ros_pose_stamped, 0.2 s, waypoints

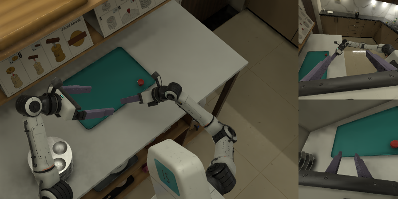R 604 -296 886, 64 39 -67, -2 -85 -52, 46. L 497 -48 1280, -20 -84 -50, -96 7 27, 128. Base. Camera -70 395 2466, 33 -41 -85, -68 -73 10
right_pose: {position: {x: 0.6039, y: -0.2958, z: 0.8860}, orientation: {x: -0.907, y: 0.102, z: -0.323, w: 0.250}}
right_gripper: {position: 0.0457}
left_pose: {position: {x: 0.4966, y: -0.0477, z: 1.2796}, orientation: {x: 0.636, y: -0.590, z: 0.243, w: 0.434}}
left_gripper: {position: 0.1280}
base: {forward: 0.0000, left: 0.0000, turn_left: 0.000}

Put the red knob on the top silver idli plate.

right_pose: {position: {x: 0.6174, y: -0.3460, z: 0.8792}, orientation: {x: -0.921, y: 0.084, z: -0.338, w: 0.172}}
base: {forward: 0.0002, left: 0.0001, turn_left: 0.000}
